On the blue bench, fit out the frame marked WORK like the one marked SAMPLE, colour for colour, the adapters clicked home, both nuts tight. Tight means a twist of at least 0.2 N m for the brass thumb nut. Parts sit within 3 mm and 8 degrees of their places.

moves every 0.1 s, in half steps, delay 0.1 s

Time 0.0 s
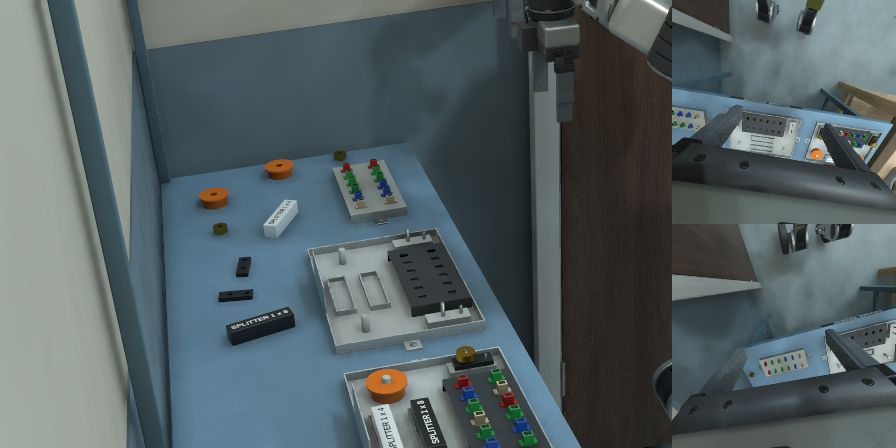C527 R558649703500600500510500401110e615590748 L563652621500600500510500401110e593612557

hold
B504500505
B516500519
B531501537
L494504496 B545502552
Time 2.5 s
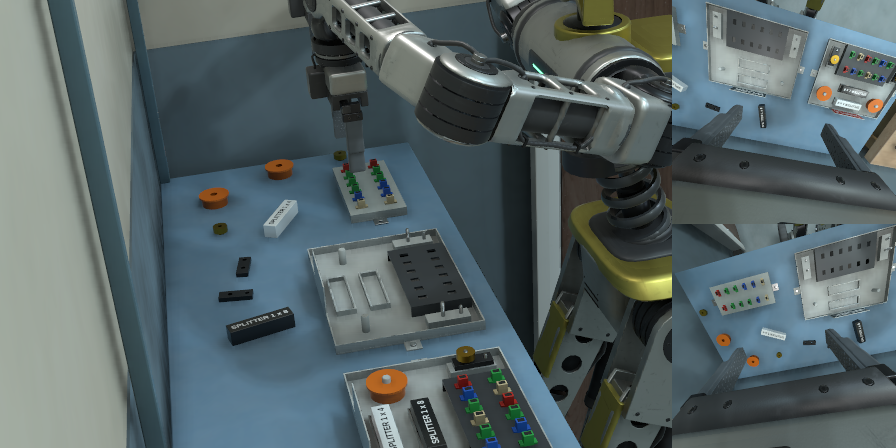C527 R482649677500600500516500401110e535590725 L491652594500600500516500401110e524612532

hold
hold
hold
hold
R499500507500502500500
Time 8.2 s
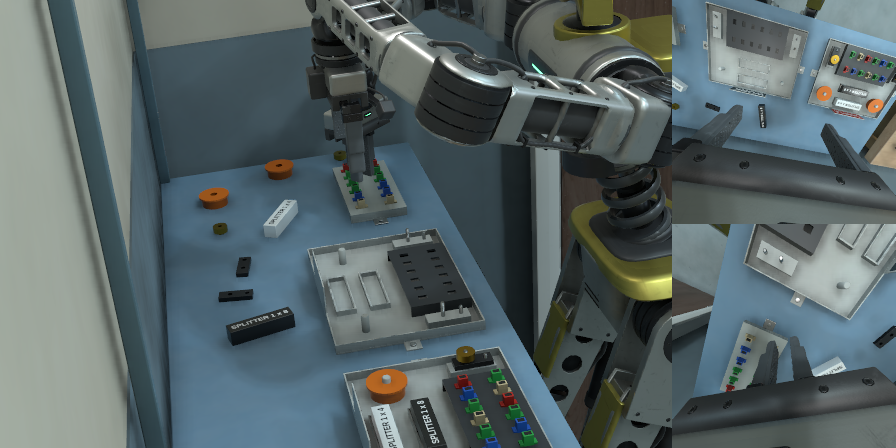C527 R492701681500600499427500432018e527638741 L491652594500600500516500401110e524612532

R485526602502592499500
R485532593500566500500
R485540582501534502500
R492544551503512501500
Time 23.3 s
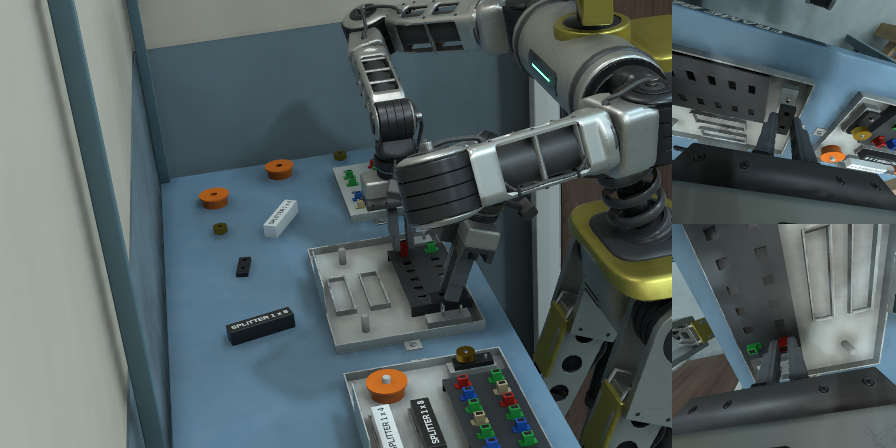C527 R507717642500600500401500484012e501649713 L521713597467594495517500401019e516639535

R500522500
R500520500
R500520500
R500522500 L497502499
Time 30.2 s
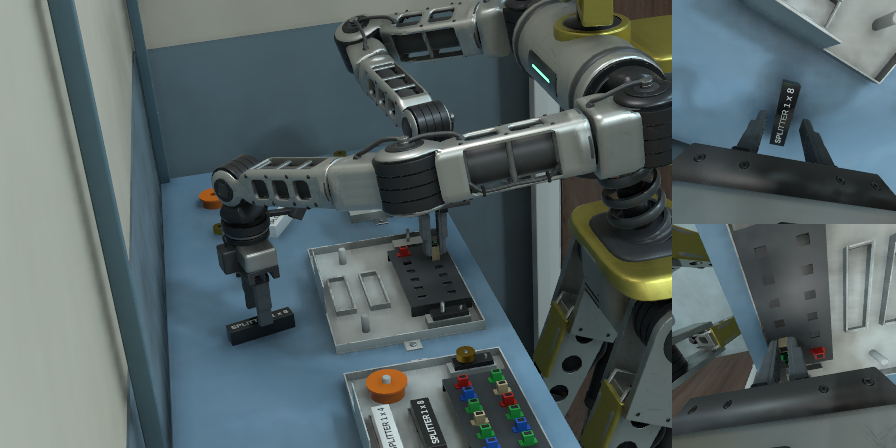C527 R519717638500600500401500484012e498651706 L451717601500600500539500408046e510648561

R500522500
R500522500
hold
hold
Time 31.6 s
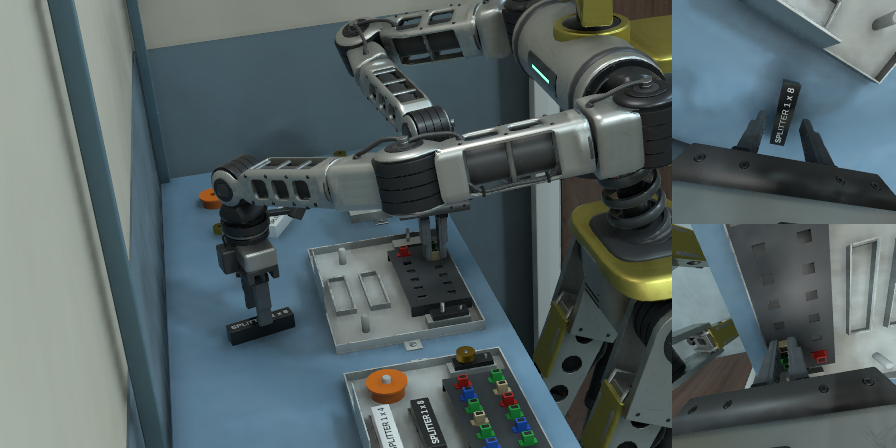C527 R519719638500600500401500484012e498653706 L451717601500600500539500408046e510648561

R501496502
R498490505
R490470521
R481454541
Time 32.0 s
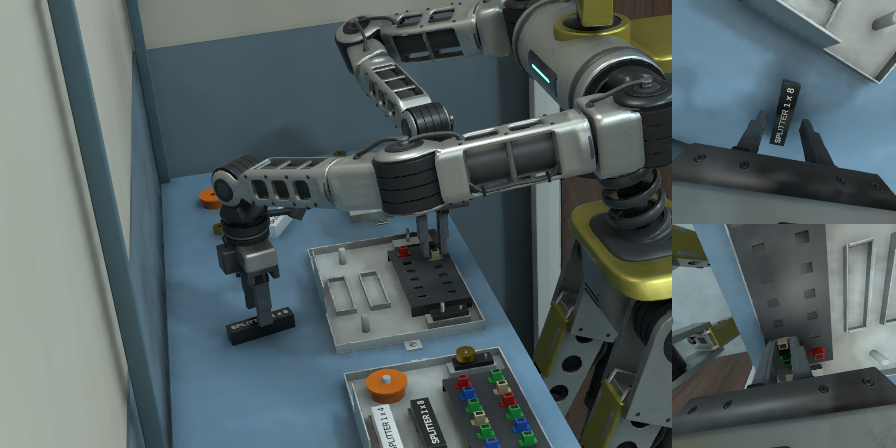C527 R518717638500600500401500484018e498652706 L451717601500600500539500408046e510648561

R465456576
R451470606
R442484619
R441494622
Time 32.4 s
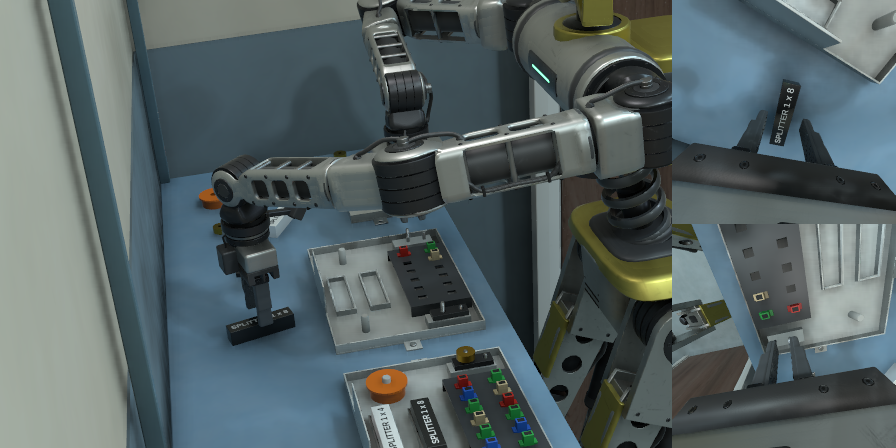C527 R510709656500600500401500484018e508645724 L451717601500600500539500408046e510648561

R440500625
R440504625
R441510622
R445518613
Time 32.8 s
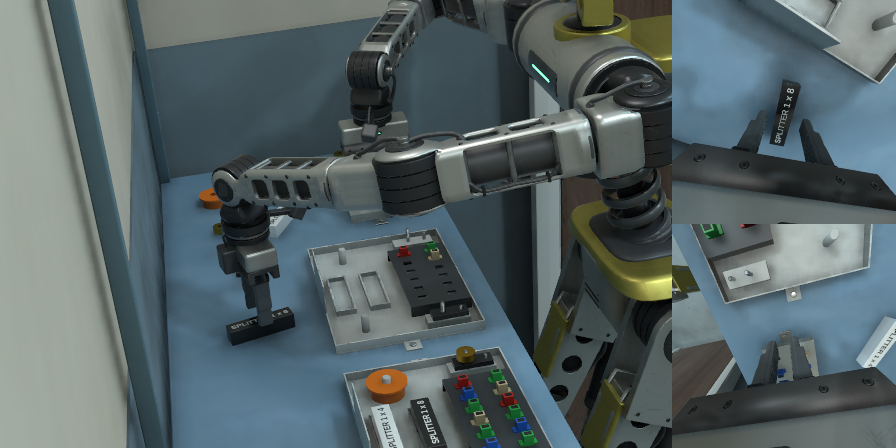C527 R497709682500600500401500484018e530642743 L451717601500600500539500408046e510648561

R458532589
R471542557
R485542528
R497534508
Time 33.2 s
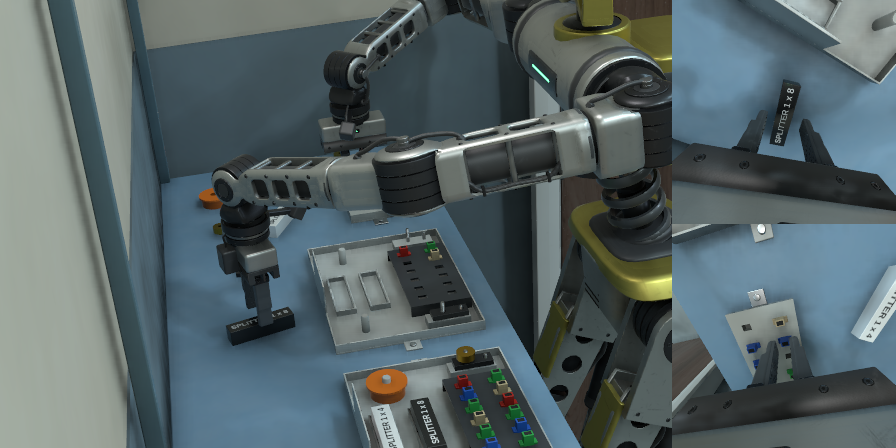C527 R489716699500600500401500484018e539642747 L451717601500600500539500408046e510648561

R502524499
R499516498
R499508498
R500504500
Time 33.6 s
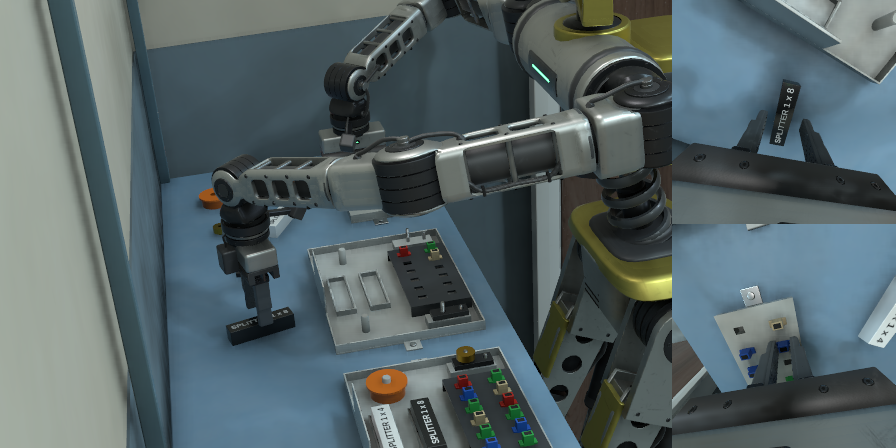C527 R489720699500600500401500484018e538643747 L451717601500600500539500408046e510648561

hold
hold
R500504500500500500490
hold
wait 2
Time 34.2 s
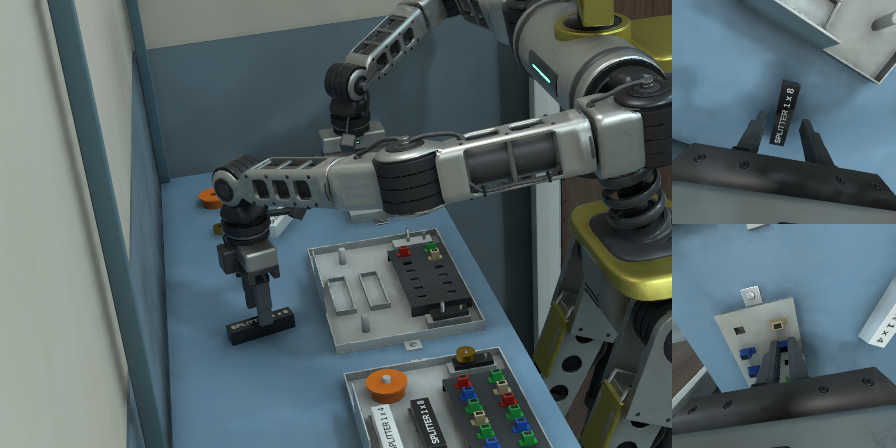C527 R489720699500600500401500484012e538643747 L452717601500600500539500408046e510648561

R500492500
R500474500500500500496
R503454489
R509442469
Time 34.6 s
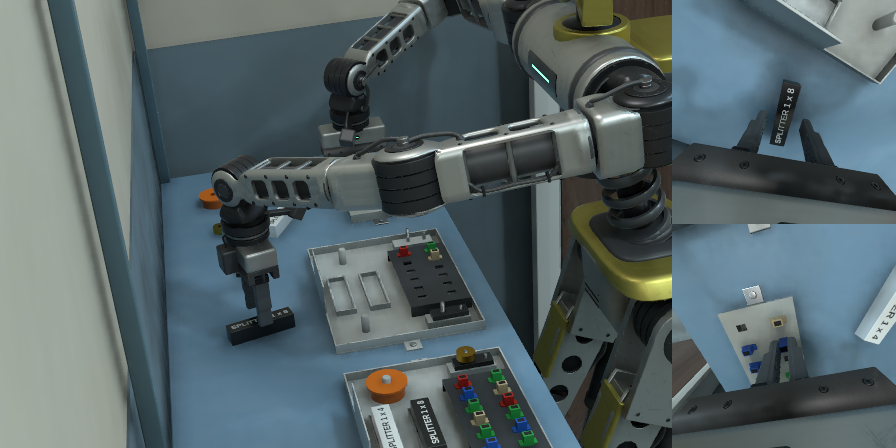C527 R489717699500600500401500484012e539643747 L451717601500600500539500408046e510648561

R517446440e474488493
R526460406e446488478
R533474384e423494463
R538486373e408502448
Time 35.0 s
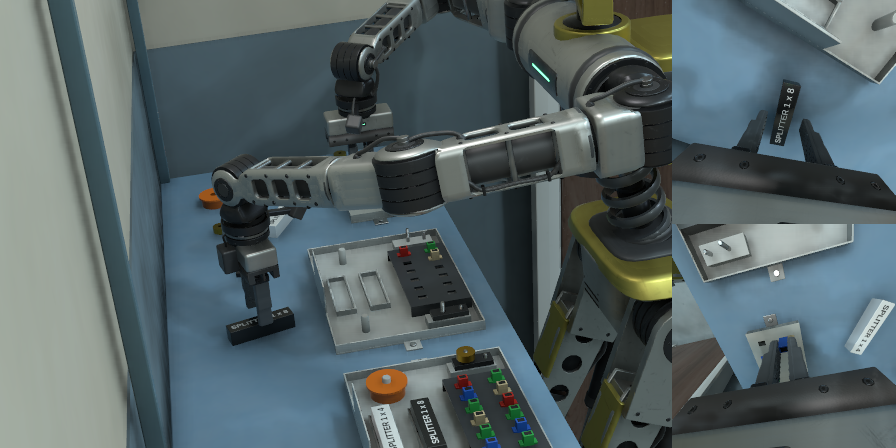C527 R493706684500600500401500484012e534641745 L451717601500600500539500408046e510648561

R537494371e397500431
R537500371e397504413
R537506375e404510403
R537512378e413514392
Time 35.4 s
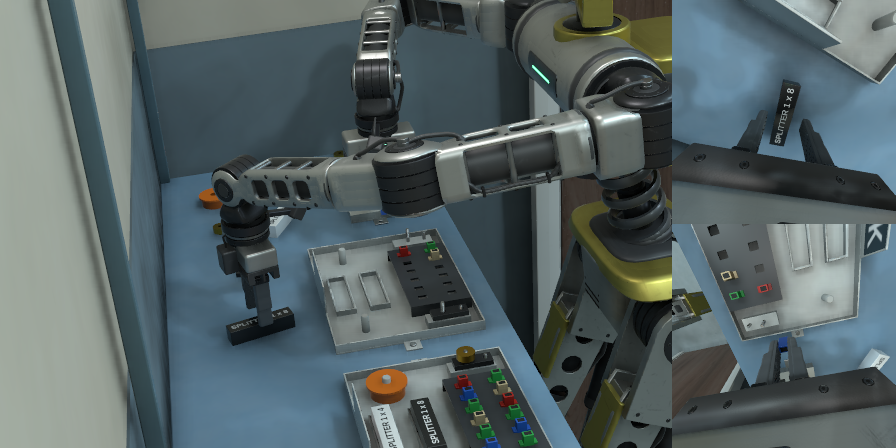C527 R501705657500600501401500483012e513641730 L451717601500600500539500408046e510648561

R531520394
R523526421
R513530455
R506528481
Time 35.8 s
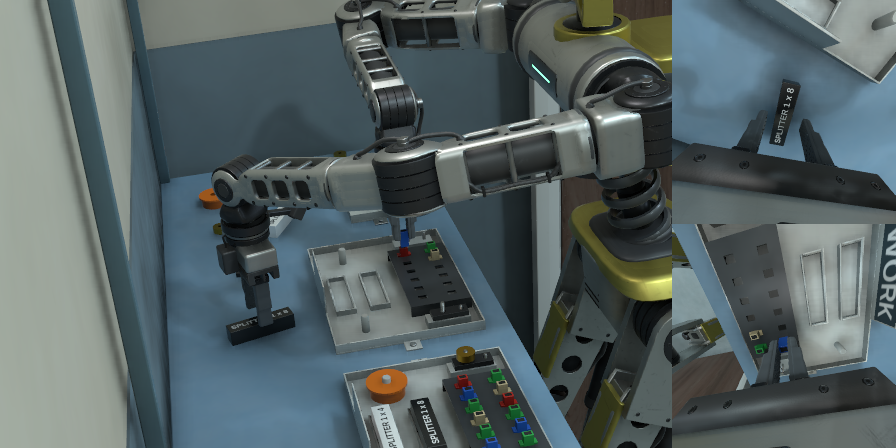C527 R508710637500600501401500484012e498645709 L451717601500600500539500408046e510648561

R501524497
R500518500
R498510501
hold
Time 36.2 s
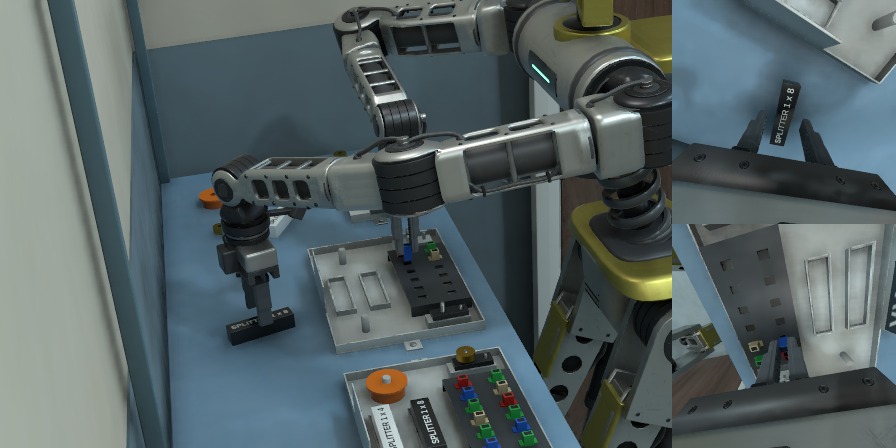C527 R508714636500600500401500484012e497648706 L451717601500600500539500408046e510648561

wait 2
R500502500
R500508500
R500516500
R500524500
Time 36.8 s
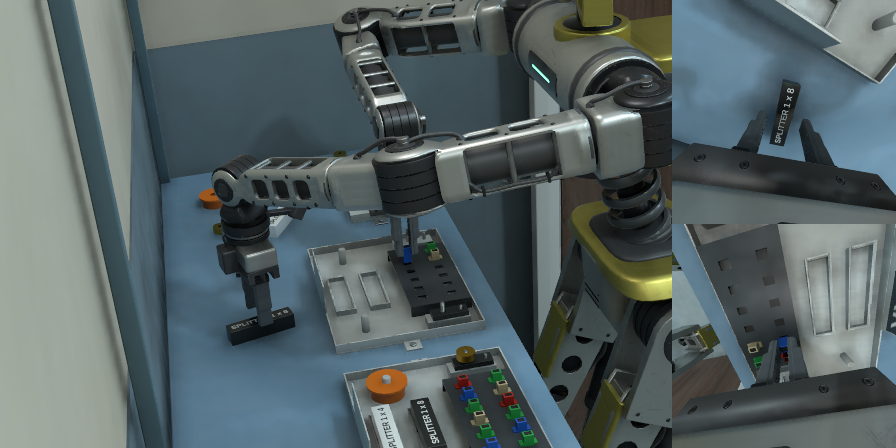C527 R508715636500600500401500484012e497648706 L451717601500600500539500408046e510648561

R500526500
R500522500
R500520500
R500520500
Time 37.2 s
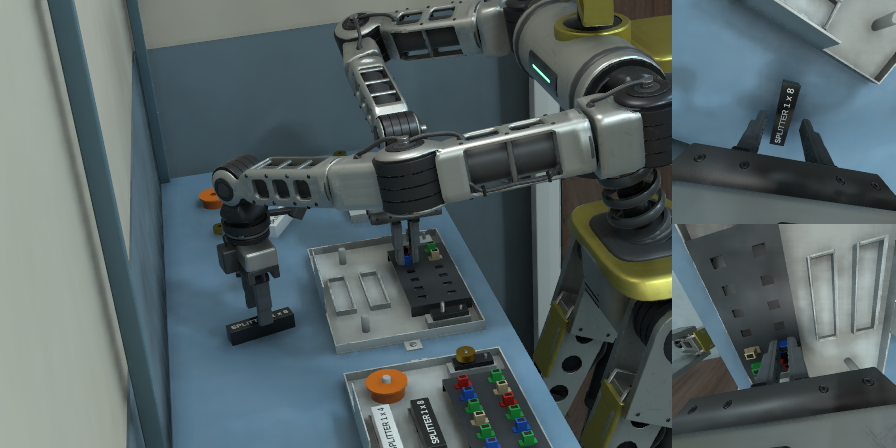C527 R508719636500600500401500484012e498650706 L452717601500600500539500408046e510648561

R500522500
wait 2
R500508500
R500496500
R500494500
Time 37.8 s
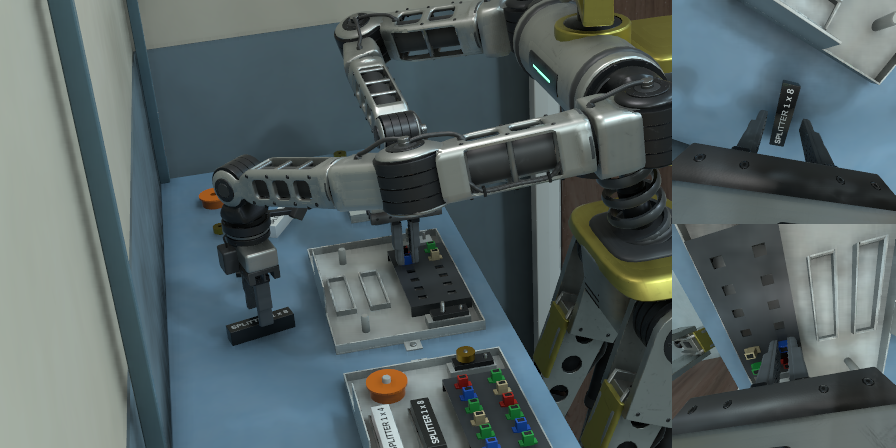C527 R508719636500600500401500484012e498650706 L451717601500600500539500408046e510648561

hold
hold
hold
R500498500500500500510
R500500500500500500506
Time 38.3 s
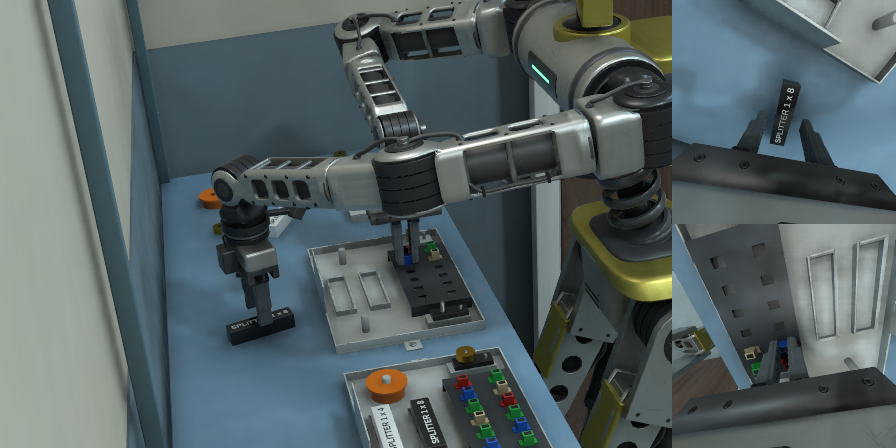C527 R508719636500600500401500484012e498650706 L451717601500600500539500408046e510648561

R500496500
R499490503
R499470516
R498452535
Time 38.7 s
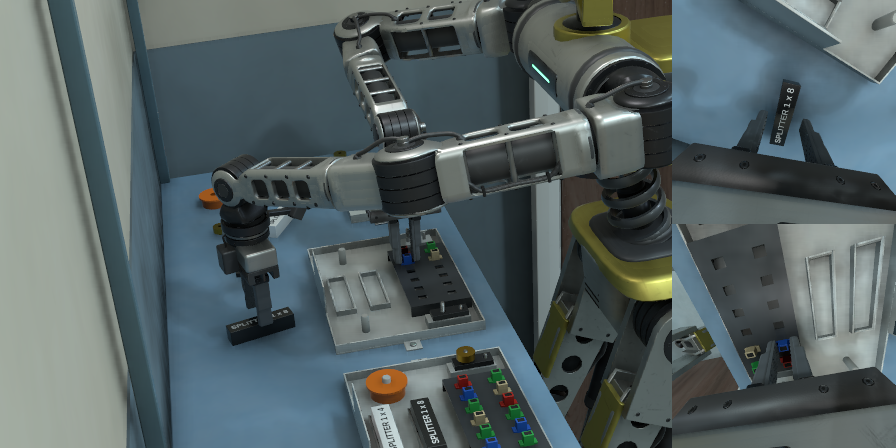C527 R508718636500600500401500484018e498650706 L451717601500600500539500408046e510648561

R492450569
R489460598
R488474616
R488484621
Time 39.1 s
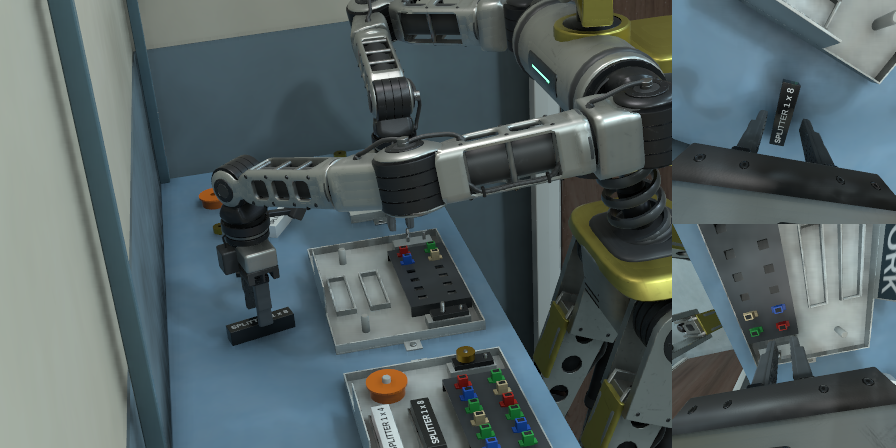C527 R506708649500600500401500484018e505644721 L451717601500600500539500408046e510648561

R487494624
R487498624
R487500624
R487500624
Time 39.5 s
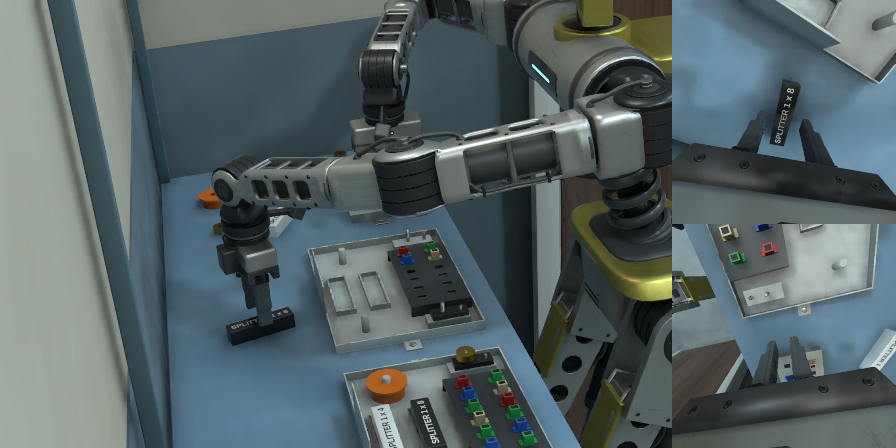C527 R503706675500600500401500484018e529641742 L451717601500600500539500408046e510648561

R487502624
R487502624
R487506624
R486510622
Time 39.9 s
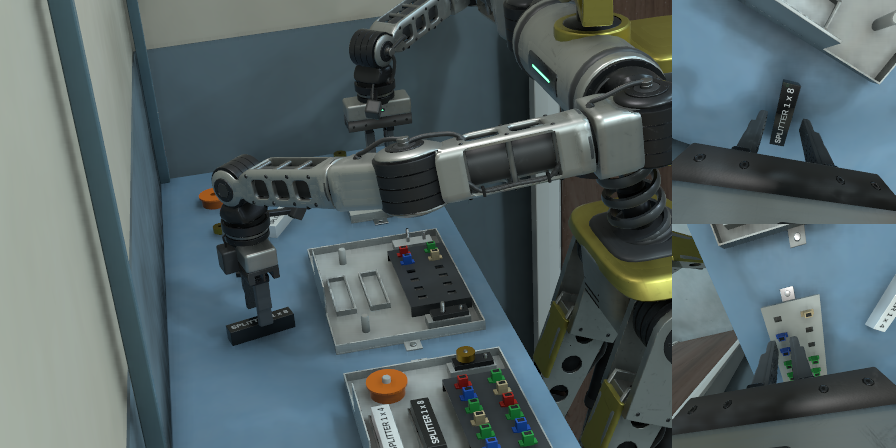C527 R500706701500600500401500484018e552640751 L451717601500600500539500408046e510648561

R486520617e549504504 Le502500499
R487530607
R491540579
R496544549
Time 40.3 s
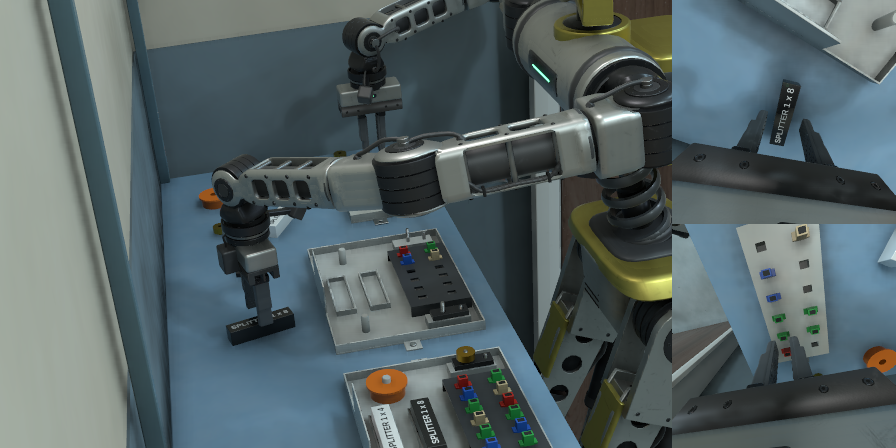C527 R497710726500600500401500484018e563640752 L451717601500600500539500408046e510648561

R497542521
R498534505
R500524500
R499514498
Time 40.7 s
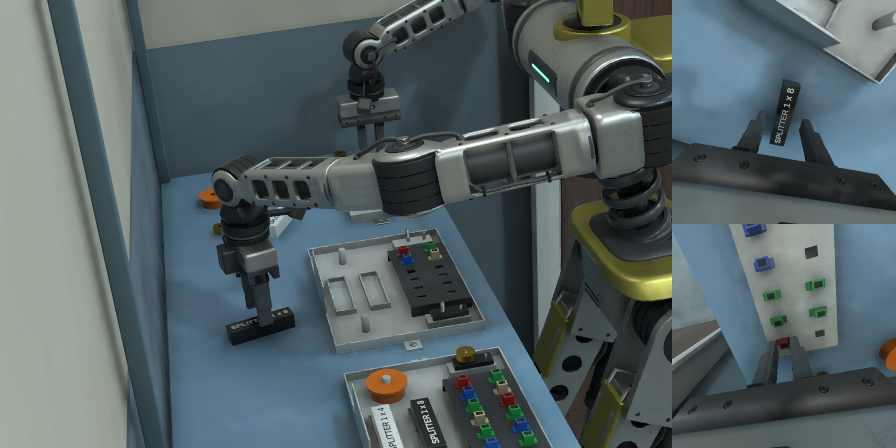C527 R497719733500600500401500484018e562640752 L451717601500600500539500408046e510648561

R499508498
hold
hold
R500504500500500500490
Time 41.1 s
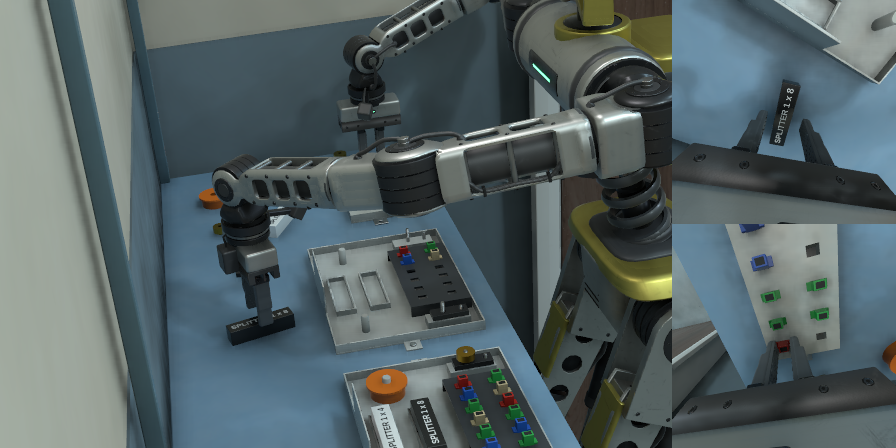C527 R497720733500600500401500484018e562640752 L452717601500600500539500408046e510648561

hold
hold
hold
R500494500500500500496
R500474500
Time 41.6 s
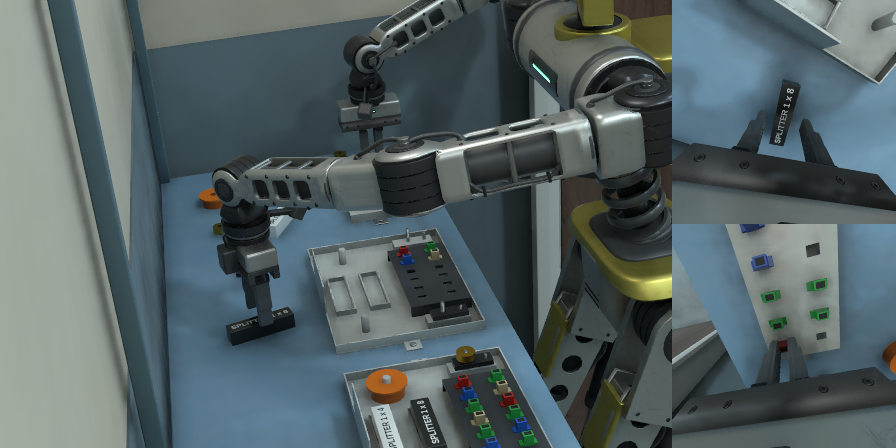C527 R497720733500600500401500484012e562640752 L452717601500600500539500408046e510648561

R500452491
R502438477
R505442448
R510458410
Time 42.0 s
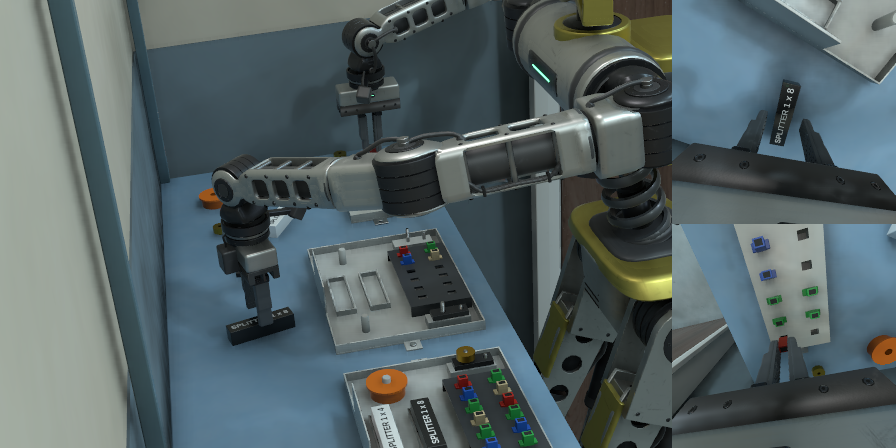C527 R497710729499600501401499484012e564640752 L451717601500600500539500408046e510648561

R514476383499500498500
R516490373
R519498369
R522502367
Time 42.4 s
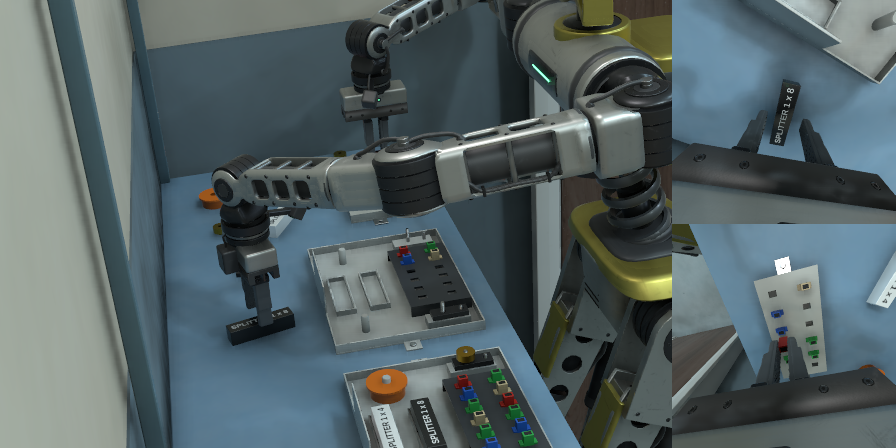C527 R500705705500600501401500484012e556640751 L451717601500600500539500408046e510648561

R526502370
R527500372e387500459 Le500498500
R528500371
R531498372
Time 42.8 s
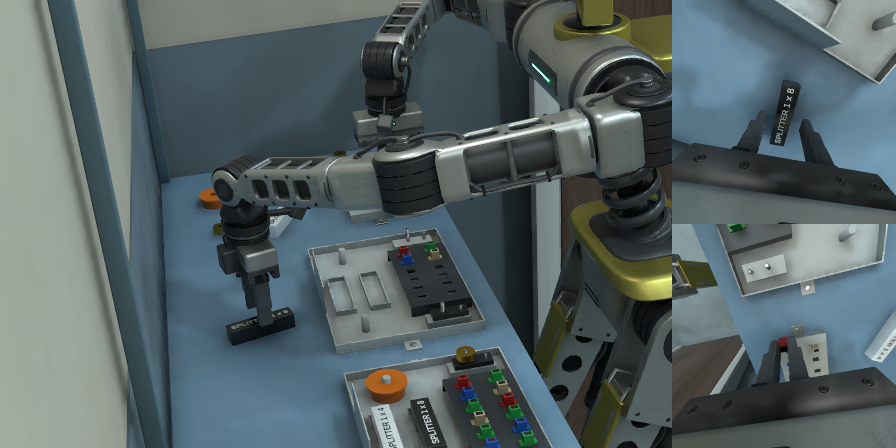C527 R506705677500600501401500484012e535641745 L451717601500600500539500408046e510648561

R536500372
R537500374e383508385
R539502374e395510369
R539506379e414514367
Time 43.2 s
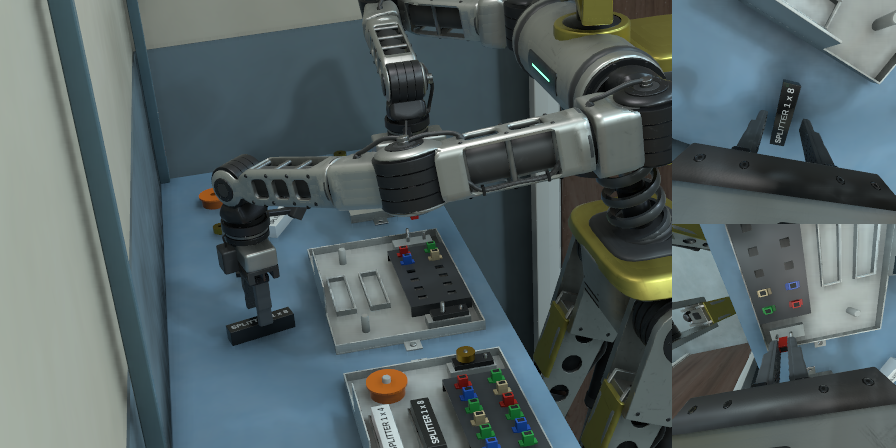C527 R513705650500600501401500484012e508642725 L451717601500600500539500408046e510647561

R534516400e442522381
R525530431e468526415
R514536461
R506532486
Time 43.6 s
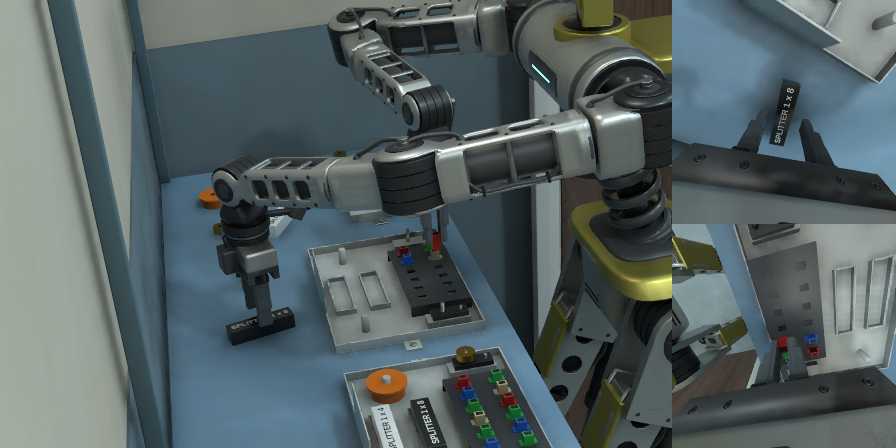C527 R520710632500600501401500484012e495646700 L451717601500600500539500408046e510648561

R501524497
R500516500
R498510501
hold
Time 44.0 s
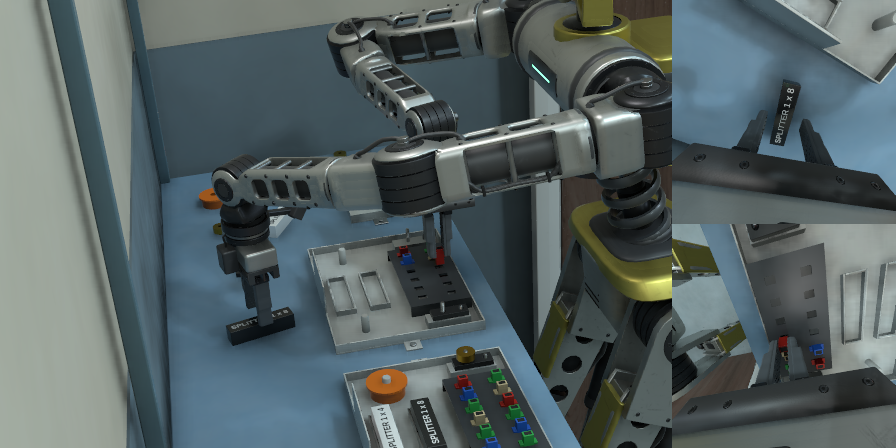C527 R520714631500600500401500484012e495650698 L451717601500600500539500408046e510648561

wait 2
R500502500
R500508500
R501516502
R500522500
